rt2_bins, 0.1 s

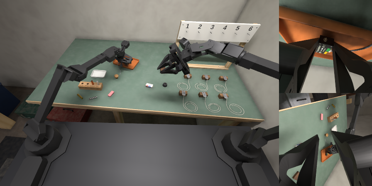R 308 -83 263, 8 79 -60, 1 60 80, 24. L 650 124 27, 50 -22 -84, 42 91 1, 24. Camera -131 2 640, 62 2 -78, 3 -100 0

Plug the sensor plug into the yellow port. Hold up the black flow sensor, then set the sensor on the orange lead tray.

0 128 128 128 128 128 128 163 128 128 128 128 126 128 180
